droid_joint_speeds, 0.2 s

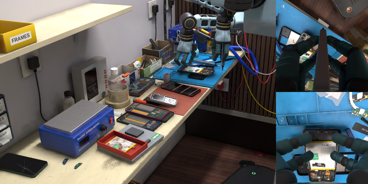R joints 40 5 -56 75 33 -92 127, 483 -8 26, 7 2 -100, 24 -97 0, 29, tips 19 -23 109, 19 23 109, -19 23 109, -19 -23 109. L joints 95 2 -115 109 -98 69 -113, 313 -37 98, 8 5 -100, -75 66 -3, 7, tips 19 13 131, 19 -10 131, -19 -5 130, -19 5 130. Torso joints 691. Base. Camera -528 1255 645, 66 -62 -42, -70 -71 -5

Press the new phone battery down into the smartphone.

[-0.26, 0.26, -0.07, 0.58, -0.19, 0.04, 0.21, 0.74, 0.000, 0.000, 0.000, 0.000, 0.000, 0.000, 0.000, 0.000, 0.000, 0.000, 0.000, 0.000, 0.00, 0.00, 0.00, 0.00, 0.00, 0.00, 0.00, 1.00, 0.000, 0.000, 0.000, 0.005, 0.000, 0.000, 0.000, 0.000, 0.000, 0.000, 0.000, 0.000, 0.000, 0.000, 0.000, 0.00]
